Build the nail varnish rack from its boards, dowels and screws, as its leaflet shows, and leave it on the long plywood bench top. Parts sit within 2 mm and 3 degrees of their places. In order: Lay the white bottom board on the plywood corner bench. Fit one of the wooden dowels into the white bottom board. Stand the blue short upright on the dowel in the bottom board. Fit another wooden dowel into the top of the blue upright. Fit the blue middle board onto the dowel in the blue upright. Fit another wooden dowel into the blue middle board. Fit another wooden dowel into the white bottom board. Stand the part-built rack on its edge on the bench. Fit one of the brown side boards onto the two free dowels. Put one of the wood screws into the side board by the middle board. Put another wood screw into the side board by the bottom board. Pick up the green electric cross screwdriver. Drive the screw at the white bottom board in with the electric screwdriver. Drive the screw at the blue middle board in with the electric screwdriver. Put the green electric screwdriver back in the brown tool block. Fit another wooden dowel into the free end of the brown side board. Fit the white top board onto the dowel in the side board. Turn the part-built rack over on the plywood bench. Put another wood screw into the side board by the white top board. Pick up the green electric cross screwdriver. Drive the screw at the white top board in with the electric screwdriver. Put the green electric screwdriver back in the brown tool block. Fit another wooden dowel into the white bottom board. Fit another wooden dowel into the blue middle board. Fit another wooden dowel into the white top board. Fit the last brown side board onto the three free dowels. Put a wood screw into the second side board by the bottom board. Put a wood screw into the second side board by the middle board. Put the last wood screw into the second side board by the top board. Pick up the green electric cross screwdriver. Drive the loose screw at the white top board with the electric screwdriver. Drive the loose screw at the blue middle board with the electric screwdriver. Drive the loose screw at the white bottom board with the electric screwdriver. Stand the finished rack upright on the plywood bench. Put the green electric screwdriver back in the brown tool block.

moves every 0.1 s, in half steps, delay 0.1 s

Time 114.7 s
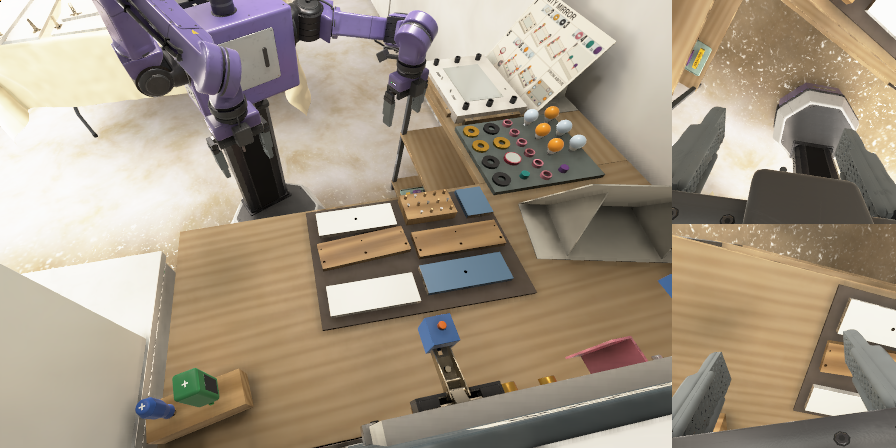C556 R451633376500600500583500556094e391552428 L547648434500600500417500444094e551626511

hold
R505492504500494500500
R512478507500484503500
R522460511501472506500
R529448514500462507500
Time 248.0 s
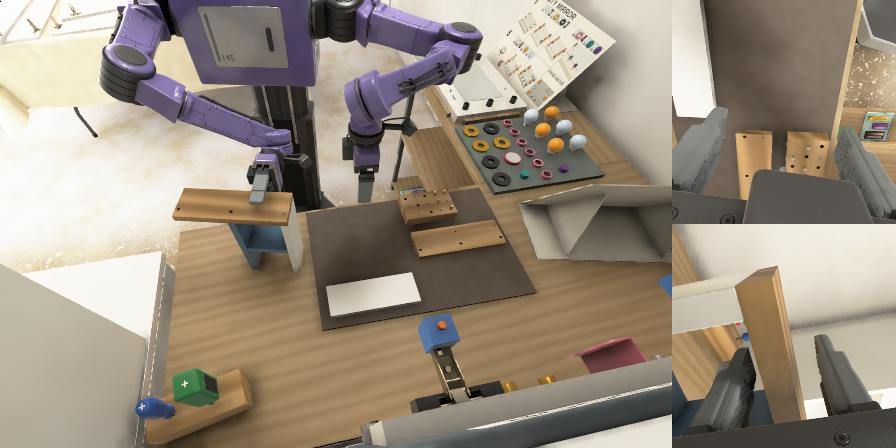C556 R458643351493500400500400500050e394594403 L518644370500600500496500600076e570599431

R507498585 L627574570501486498460
R504500568e538480509 L624582568501486498466
R502500541 L616594562500488500500
L602606554500490500500
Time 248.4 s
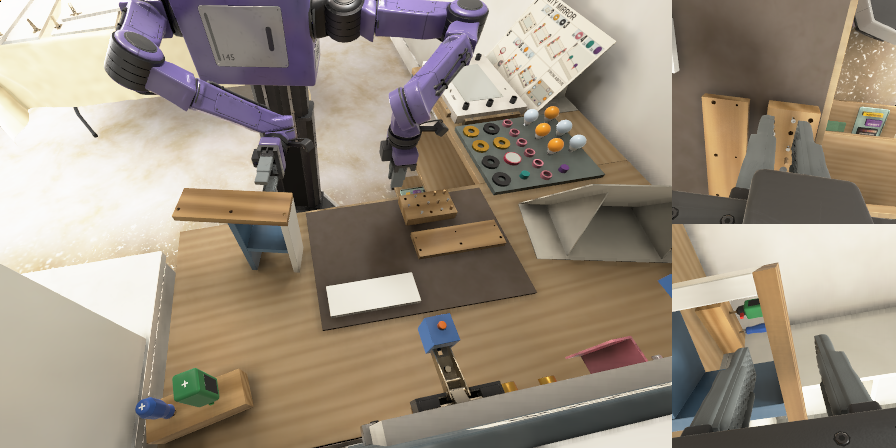C556 R459643364493500400500400500050e400589405 L540657382500600500489500599018e578596453

R499502504500502500500 L577614540500492500500
L552612527
L526598515
L512576507
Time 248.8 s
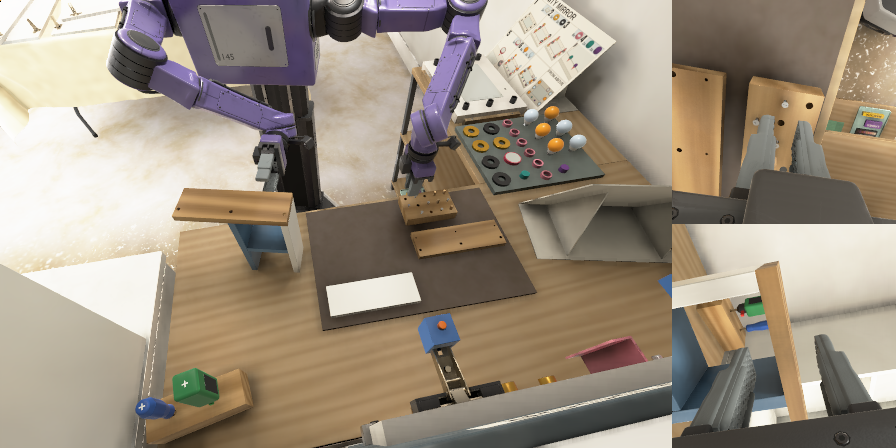C556 R459643365492500400500400500050e401589405 L552676388500600500484500599018e580594463

L503546502
hold
hold
hold
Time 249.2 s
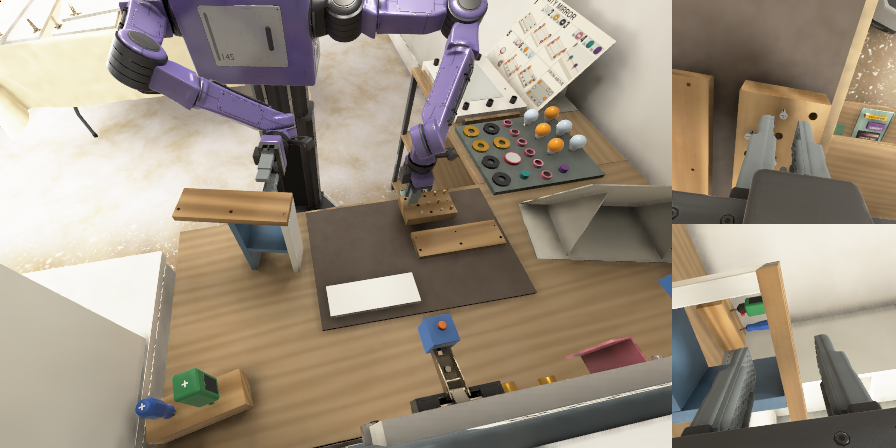C556 R459643365492500400500400500050e401589405 L553684389500600500484500599018e579595461

L498518499500498500500
L497536498
L498548499
L498546499
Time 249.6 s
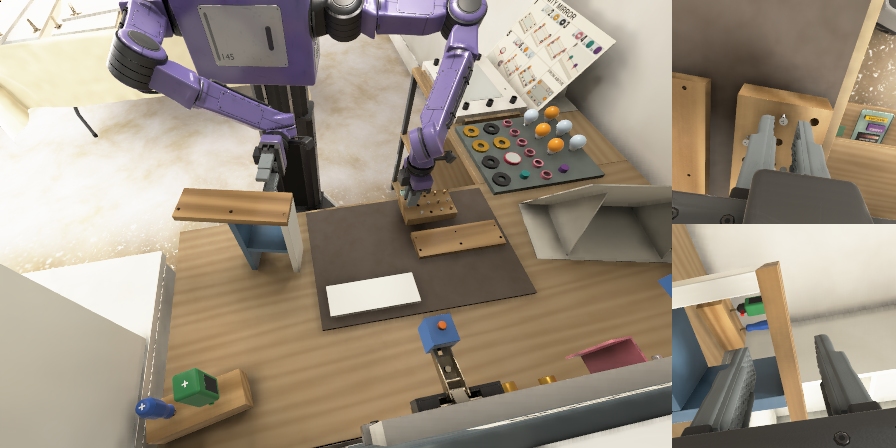C556 R459643365492500400500400500050e401589405 L553687389500600500483500599018e579596460

L500530500
hold
L499504502
hold
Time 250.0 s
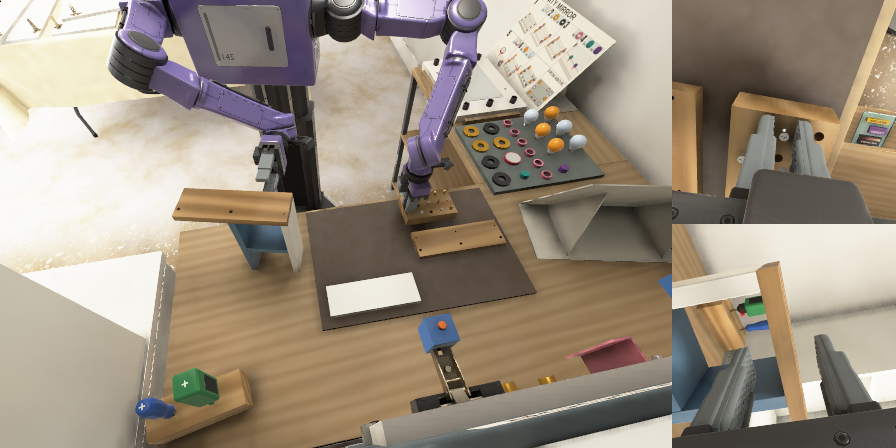C556 R459643365492500400500400500050e401589405 L553692389500600500483500599018e579597458

hold
hold
L500500500500500500482
hold
hold
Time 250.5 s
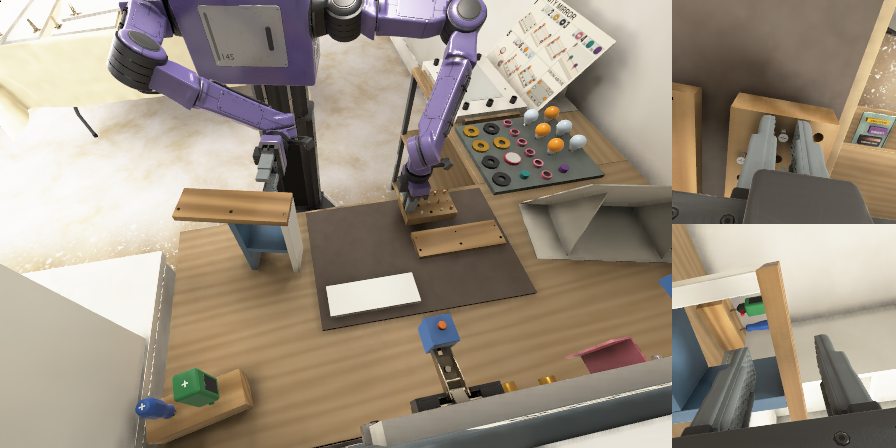C556 R459643365492500400500400500050e401589405 L553692389500600500483500599007e579597458

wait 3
L500476500
L498450499
L496424499
L490410497
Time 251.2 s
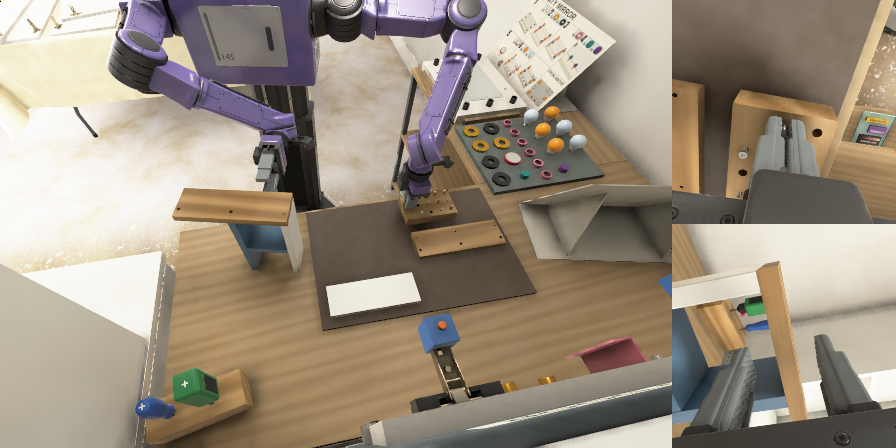C556 R459643365492500400500400500050e401589405 L553689389500600500483500599007e579596459

L467396490
L443384480
L417384471
L398390463
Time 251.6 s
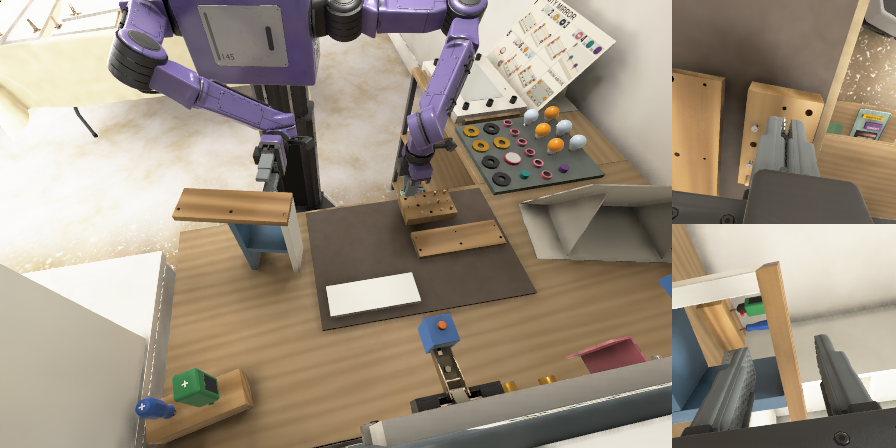C556 R459643365492500400500400500050e401589405 L549672387500600500483500599007e580594462

L386398459
Re501500498 L377404458e477524400
L374410455
L369418455
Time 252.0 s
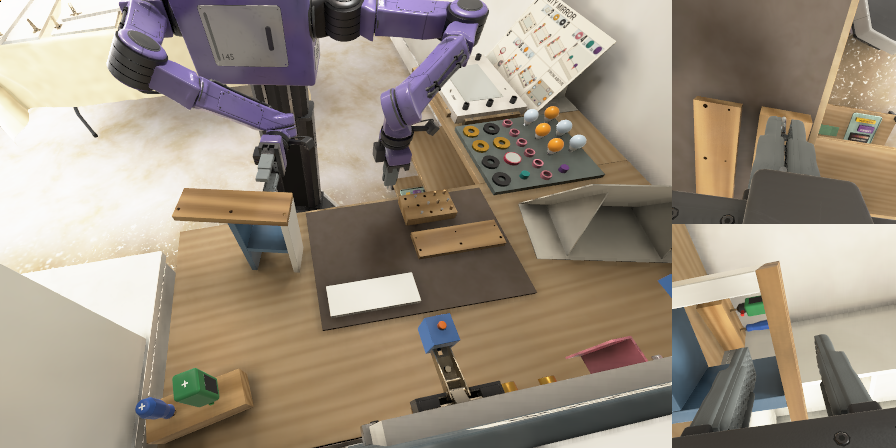C556 R459643365492500400500400500050e401589405 L531654380500600500484500599007e578596450

L368420453
L366422452
L365426454
L363428453
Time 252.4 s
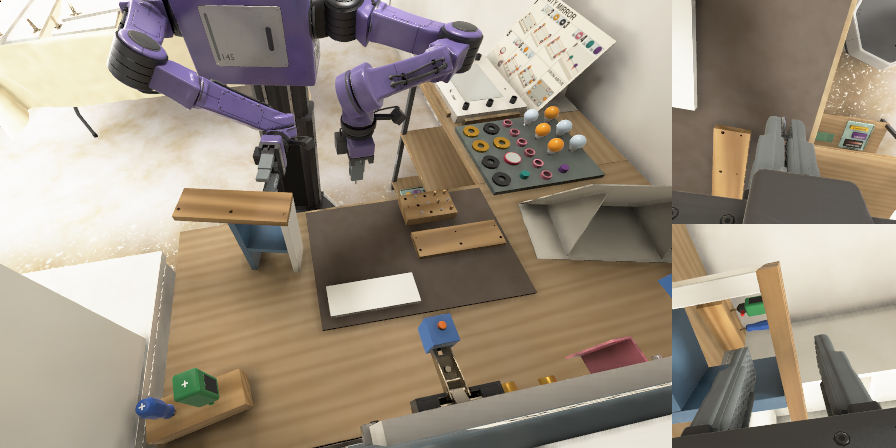C556 R459643365492500400500400500050e401589405 L509641372500600500483500599007e569599429

L363432453
L363434453
L362438451
L360442450
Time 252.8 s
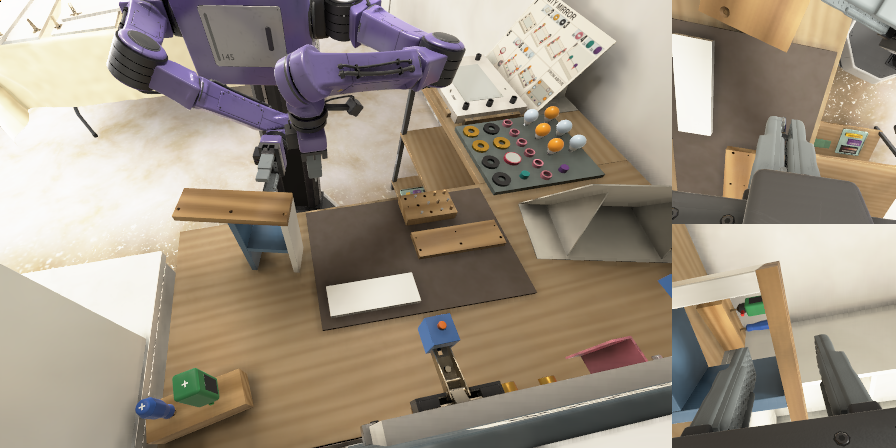C556 R459643365492500400500400500050e401589405 L486629364500600501483499599007e553595410

L357448451
L356456449
L360476453
L372500454
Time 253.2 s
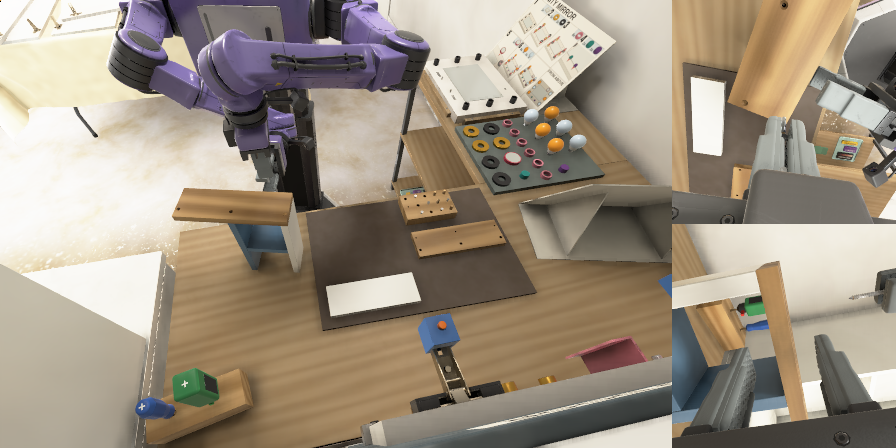C556 R459643365492500400500400500050e401589405 L462619356501600501483499599007e530587398

L405534467
L441558476
L474570488
L492566494e495550496
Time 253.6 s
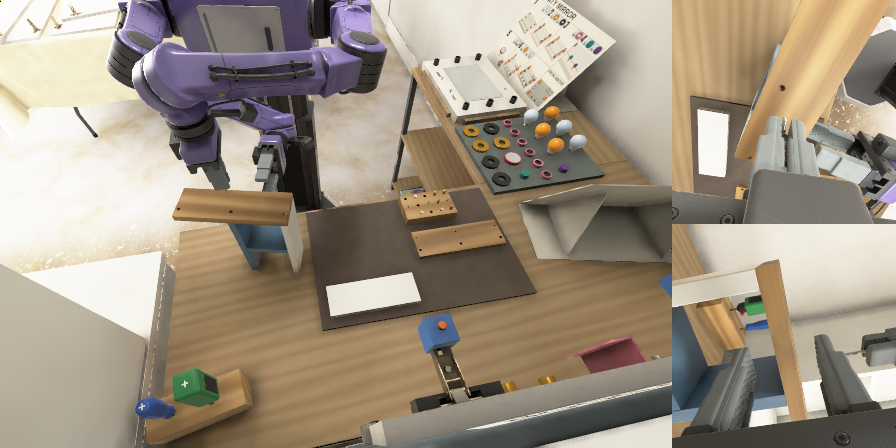C556 R459643365492500400500400500050e401589405 L444622350501600501483499599007e512587395

L500544497
hold
L500506500
hold
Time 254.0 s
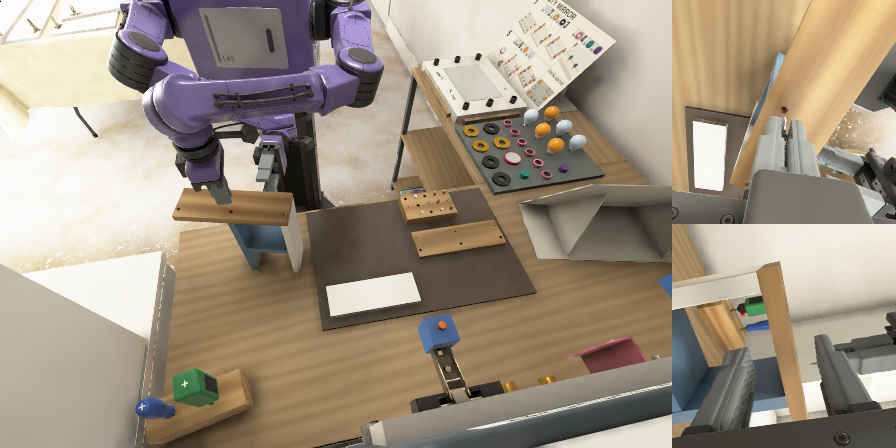C556 R459643365492500400500400500050e401589405 L443631348500600500483500599007e511594394

hold
hold
hold
L498510499
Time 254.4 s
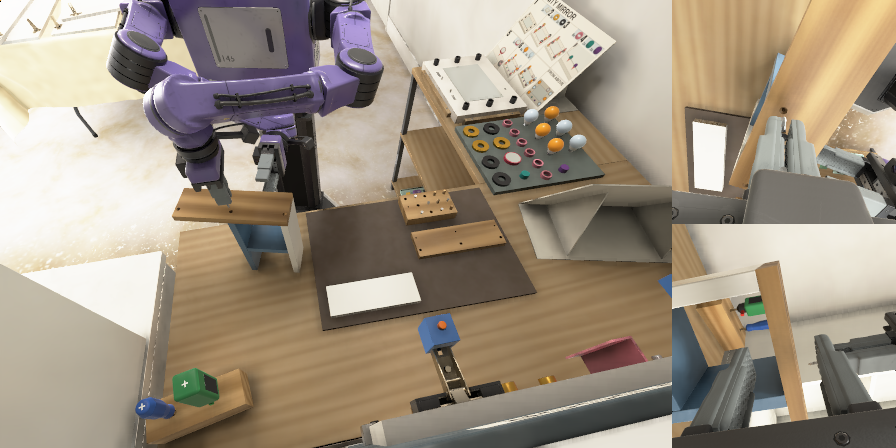C556 R459643365492500400500400500050e401589405 L443631349500600500483500599007e511594394

L497520500
L497528500
L498530499
L500530500
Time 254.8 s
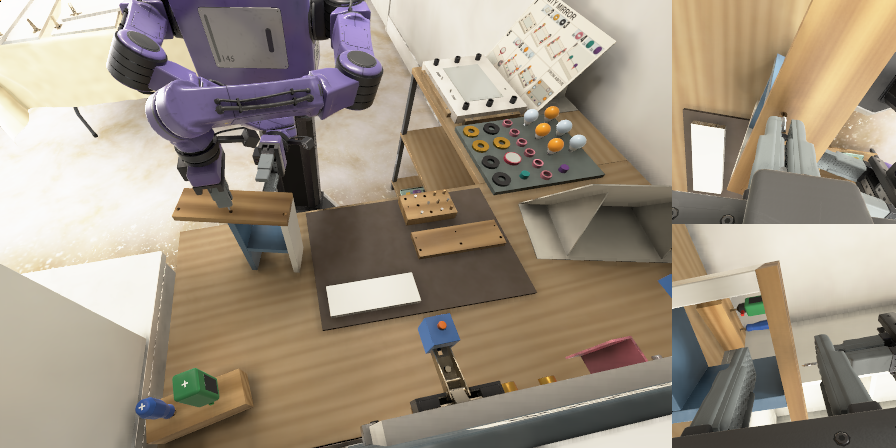C556 R459643365492500400500400500050e401589405 L443634349500600500484500599007e511595394

L500528500
L500518500
hold
hold
